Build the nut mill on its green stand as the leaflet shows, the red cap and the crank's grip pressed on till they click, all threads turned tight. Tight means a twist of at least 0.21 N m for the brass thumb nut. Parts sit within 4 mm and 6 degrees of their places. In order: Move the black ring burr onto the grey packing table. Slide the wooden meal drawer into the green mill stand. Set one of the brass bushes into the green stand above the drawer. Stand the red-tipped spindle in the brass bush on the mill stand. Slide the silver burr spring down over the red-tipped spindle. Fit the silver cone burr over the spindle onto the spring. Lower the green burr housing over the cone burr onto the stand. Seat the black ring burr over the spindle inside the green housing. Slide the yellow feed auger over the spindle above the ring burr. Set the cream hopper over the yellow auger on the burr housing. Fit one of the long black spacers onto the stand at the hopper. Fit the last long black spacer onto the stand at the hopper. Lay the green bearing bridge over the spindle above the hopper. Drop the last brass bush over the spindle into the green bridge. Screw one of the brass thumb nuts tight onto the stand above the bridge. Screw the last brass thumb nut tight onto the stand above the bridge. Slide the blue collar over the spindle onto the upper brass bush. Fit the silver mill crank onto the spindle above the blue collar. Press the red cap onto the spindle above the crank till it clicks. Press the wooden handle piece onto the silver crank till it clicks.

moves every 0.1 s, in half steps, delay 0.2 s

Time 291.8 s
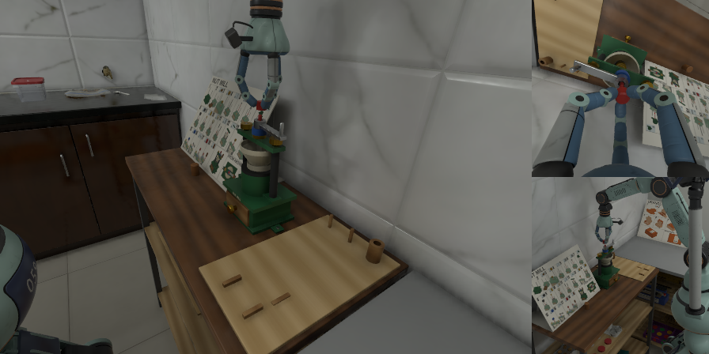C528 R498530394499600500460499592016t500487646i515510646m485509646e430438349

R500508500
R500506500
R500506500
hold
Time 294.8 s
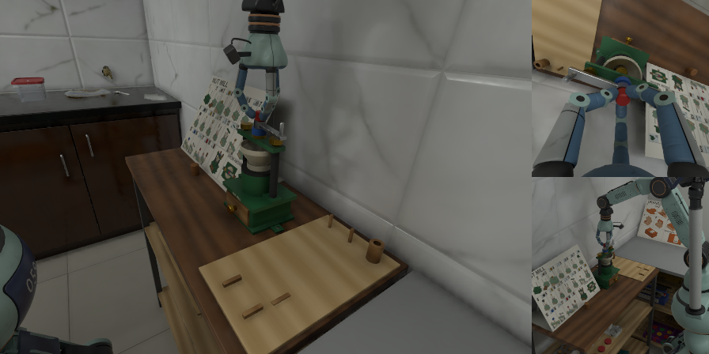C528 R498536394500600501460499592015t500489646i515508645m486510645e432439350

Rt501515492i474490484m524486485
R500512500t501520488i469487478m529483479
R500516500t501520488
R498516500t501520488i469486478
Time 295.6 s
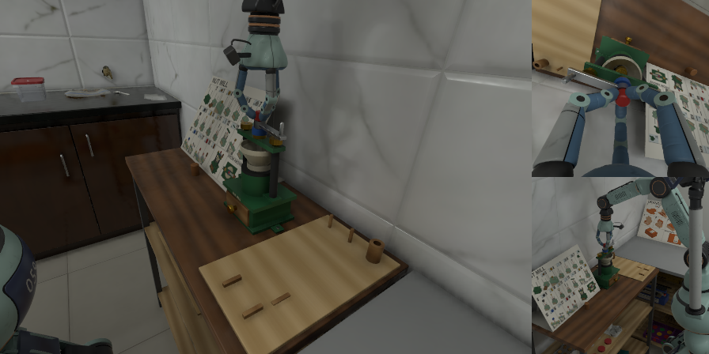C528 R498536394499600501460499592014t500489645i514509644m485509645e432439350

R500518500t500521486i473483481m529482479
hold
hold
R500510500t500520488i475486483m527484481
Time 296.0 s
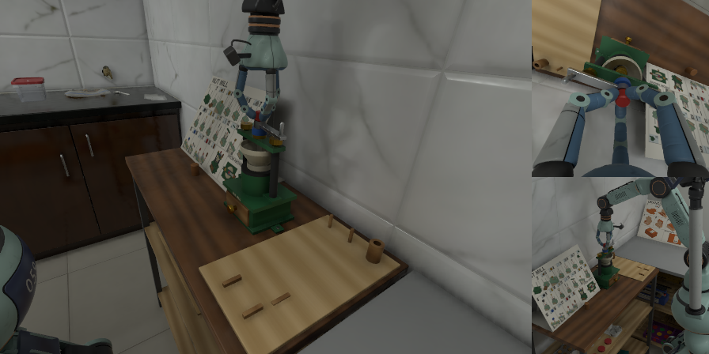C528 R498537394499600501460499592014t500489645i514508644m485509645e432439350

R500502500500500500500t500517490i477488486m524485484
R500498500t500515492i480489488m522486487
R500492500t500514493i481490489m520487488
Rt500513493i482491490m519488489
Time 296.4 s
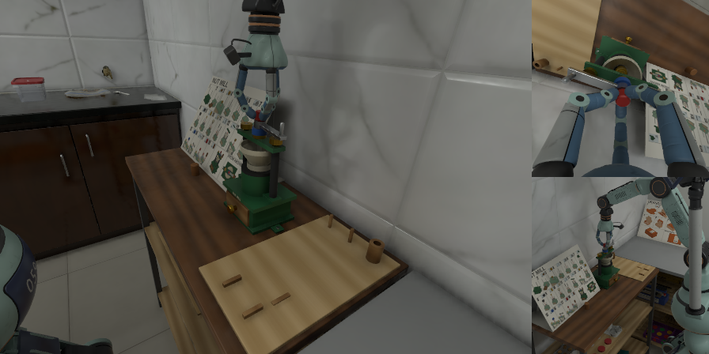C528 R498536394499600501460499592014t500489645i515508645m485509646e432439350

Rt500510495i487493493m514491492
Rt500504498i495498498m505497498
Rt500499500i501500500m499501500
Rt500497500i502501500m498502500
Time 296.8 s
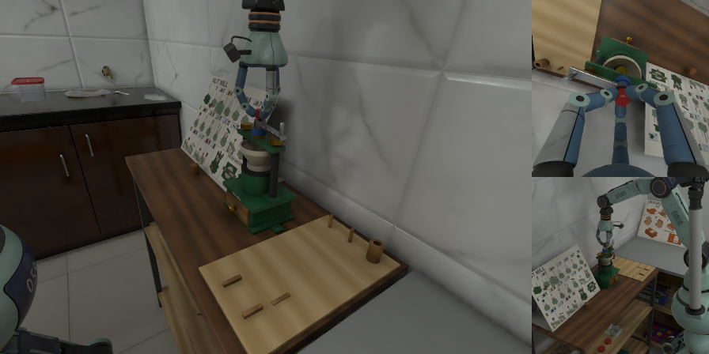C528 R498535394499600501460499592016t500488646i515508645m485509646e431439350

Rt500495500i504502500m496502500
Rt500491500i505503500m496502500
Ri504503501m497501500
Rt500495501i501501501m499500500
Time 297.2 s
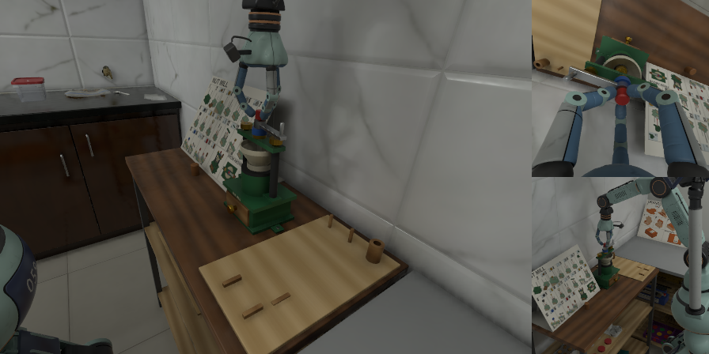C528 R498535394499600501460499592026t500482646i519510645m481512646e431439350

hold
hold
R498490502
R497480504
R497476504
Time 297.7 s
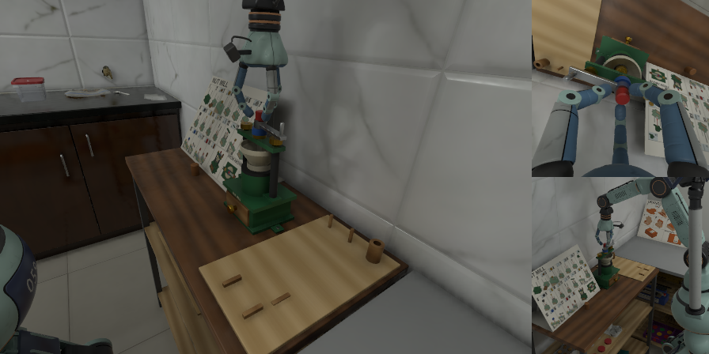C528 R498535394499600501460499592031t500477647i520511646m480512646e431439349

R497482504498500500500
R498490502
hold
hold
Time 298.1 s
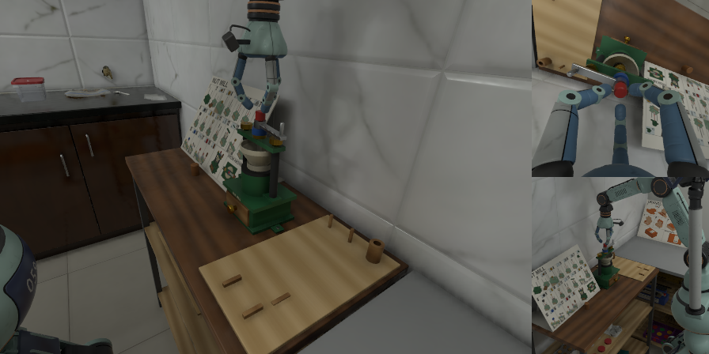C528 R497531395500600500460500592031t500477647i520511646m480512646e430438349

Rt500505500i496498500m504498500
hold
Rt500505500i496498500m504498500
Rt500505500i496498500m504497500
Rt500505500i496498500m504497500
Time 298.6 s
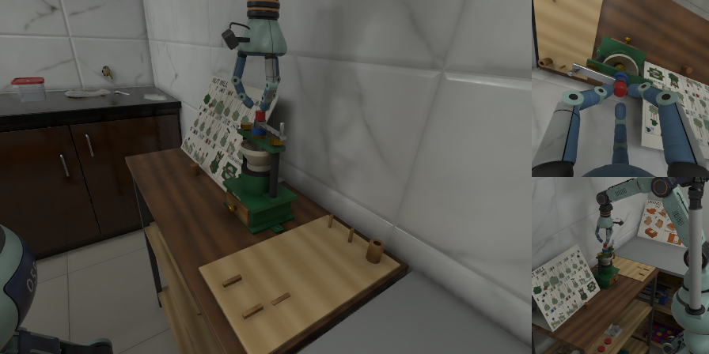C528 R497531395499600500460500592023t500481647i517509646m483510646e430438349

Rt500505500i496498500m504497500
Rt500505500i496498500m504498500
Rt500505500i496498500m504498500
Rt500505500i496498500m505498500
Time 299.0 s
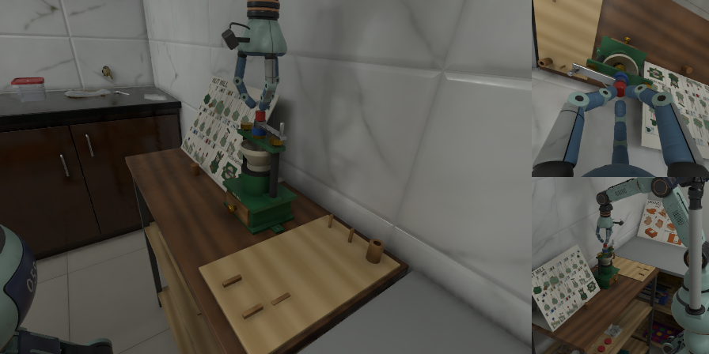C528 R497531395499600500460500592012t500487647i513507646m487507647e430438349

Rt500505500i496498500m505498500
Rt500505500i496498500m505497500
Ri496497500m505497500
Rt500502499i497498499m503498499
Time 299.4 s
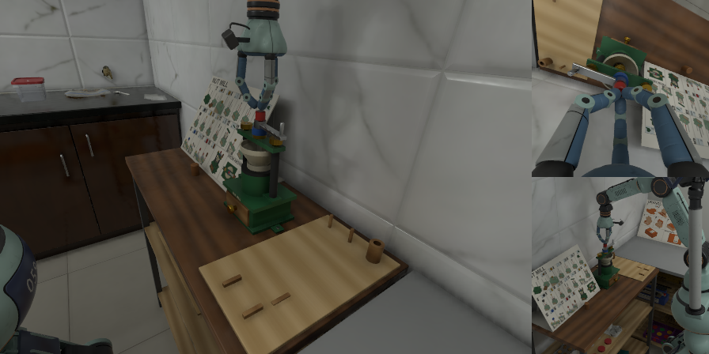C528 R497531395499600500460500592002t500493647i509505647m492505647e430438349

Rt500506497i494496497m506496496
Rm506496496
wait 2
R500502500
R500508500
R500512500
R500514500
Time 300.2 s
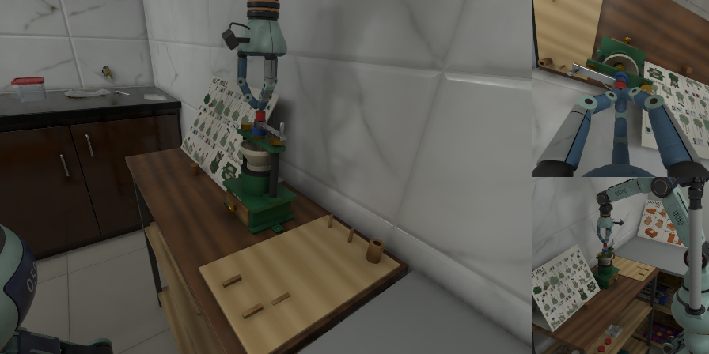C528 R497531395499600500460500592000t500494647i507504647m493505647e430438349

R500518500t500513493i485491490m515490490
R500520500t500529479i467480468m534480468
R500522500t500540463i457474443m544474442
R500522500t500541459i456474438m544473437
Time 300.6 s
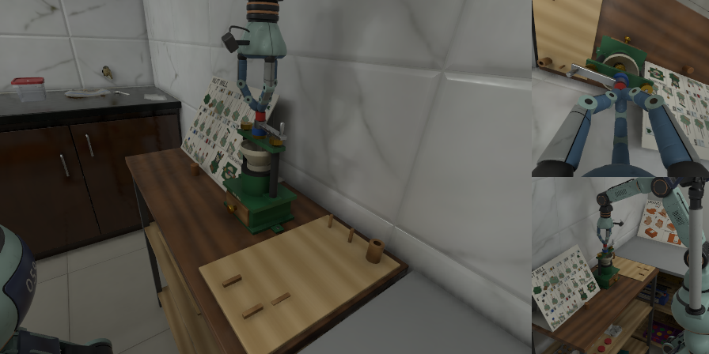C528 R497532395500600501460500592000t500495647i506504647m494505647e430438349

Rt500540460i457474439m543473438
R500522500i457474440m543473439
Rt500539461
hold
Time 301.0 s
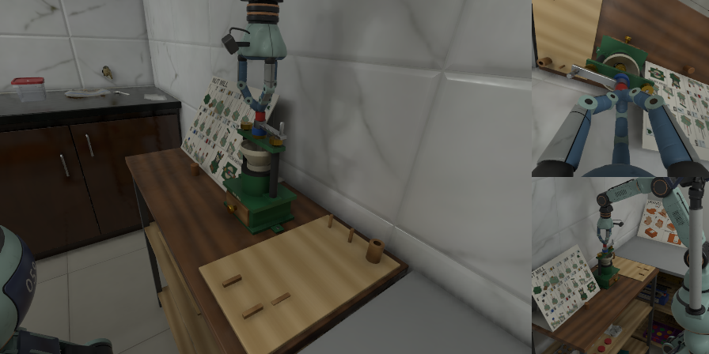C528 R498532395500600501460500592000t500497645i505504645m496505645e430438349

R500522502
hold
hold
R500514500
R500508500500500500500
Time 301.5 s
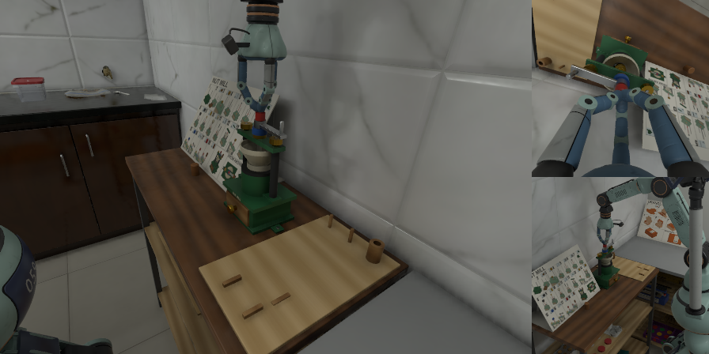C528 R498532395500600501460500592000t500497645i505504645m496505645e430438350

R500502500
R498498500t500539462i457474441m542473440
R500498500t500528476i465478461m534477461
Rt500502494i490493489m509492489
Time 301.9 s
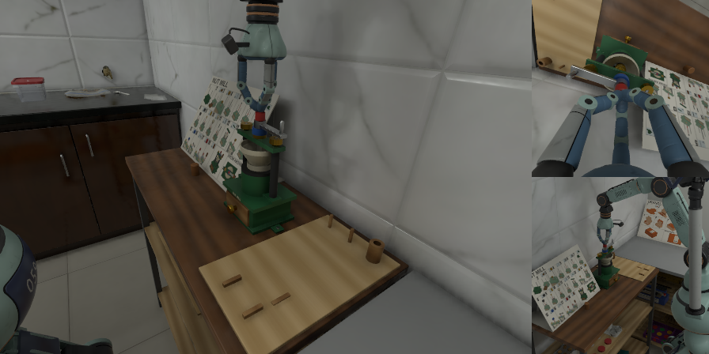C528 R497532395500600501460500592000t500497645i505504645m496505645e430438349

Rt500482501i512506500m486505500
Rt500481502i515509502m484508502
hold
Rm492505502
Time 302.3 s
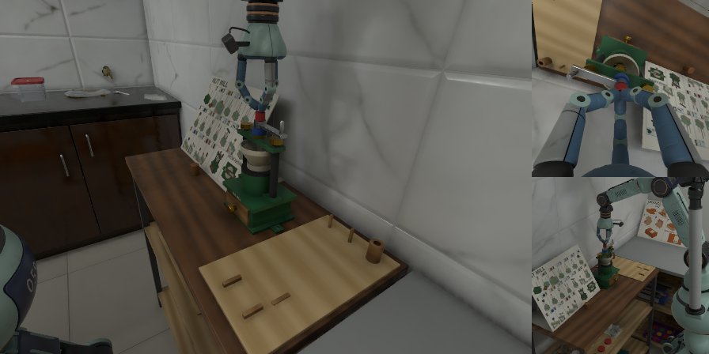C528 R497532395500600501460500592016t500483646i513507645m487507645e430438349

hold
hold
hold
R500506500
R500512500498500502500
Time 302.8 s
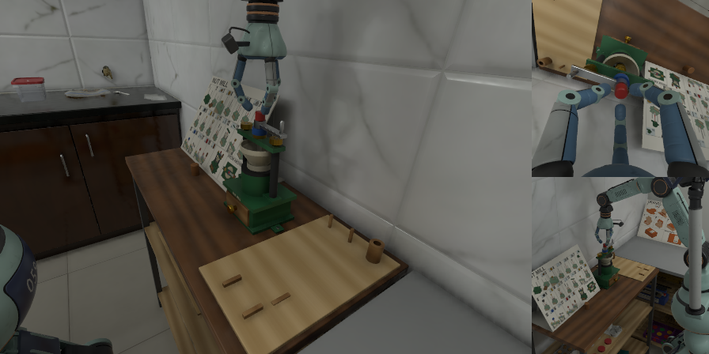C528 R497532395500600501460500592032t500476647i520512647m479512647e430438349

R500516500
R500514502
R500508500
R500502500
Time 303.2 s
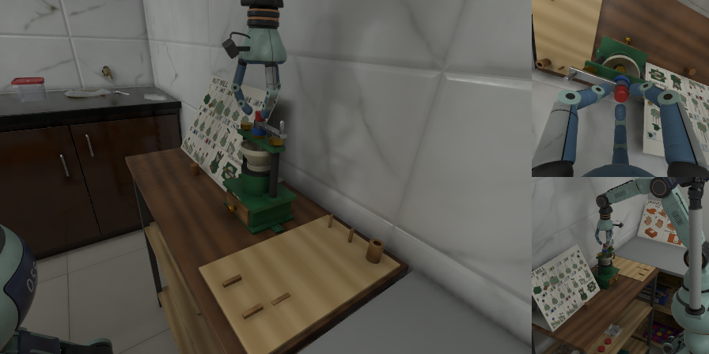C528 R497535395500600500460500592032t500476647i520512647m479512647e431439350

hold
Rt500506500i495497500m505497500
hold
Rt500506500i495497500
Rt500506500i495497500m505497500
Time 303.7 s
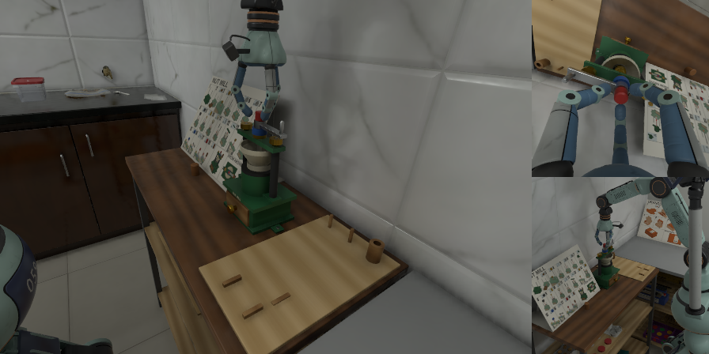C528 R497535395500600500460500592027t500479647i519511647m481511647e431439350

Rt500506500i495497500m502499500
Ri499500499m500500499
Rt500505497i492496496m508496496
Rt500509494i486492492m515491492
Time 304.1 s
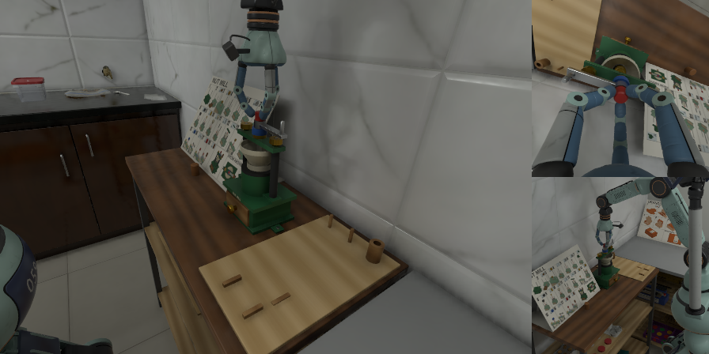C528 R497535395500600500460500592019t500484648i515509648m483510648e431439350

Rt500513492i482489489m519489489
Rm518490490
Rt500512494
hold
